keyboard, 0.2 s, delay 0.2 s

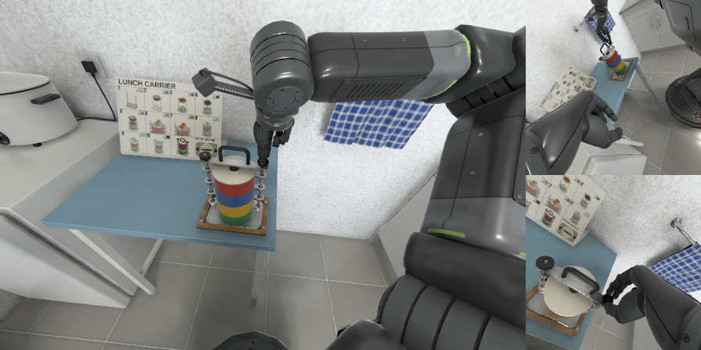R 20 241 338, 0 100 0, 10 0 99, 12, tips 15 33 124, 23 61 126, 7 60 126, -10 40 65, -22 39 60. L -457 180 17, 1 100 0, -70 1 -72, 5, tips 15 -32 124, 15 -62 126, 6 -43 74, -10 -40 66, -22 -39 59. Base. Head -31 35. Camera 1282, 5 67 74, 100 -8 0

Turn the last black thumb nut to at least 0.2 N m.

R> d2 f4 q14
